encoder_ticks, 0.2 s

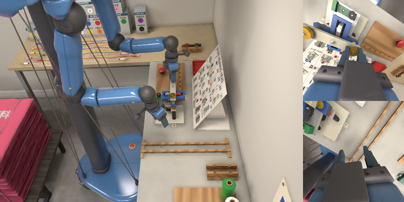R joints 0 -20 114 10 -83 -43, 353 -177 153, 19 18 -97, 68 -74 0, 60. L joints -21 0 104 0 -105 -145, 412 90 199, 0 0 -100, -25 97 0, 27. Torso joints 834. Base. Camera 453 -1087 1175, -10 71 -69, 99 6 -9
2049,1822,3341,2165,1106,1558,60,1813,2053,3237,2047,853,398,27,834,0,0,2048

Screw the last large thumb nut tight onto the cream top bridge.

2049,1823,3340,2165,1106,1558,60,1814,2054,3233,2047,856,153,15,834,0,0,2048
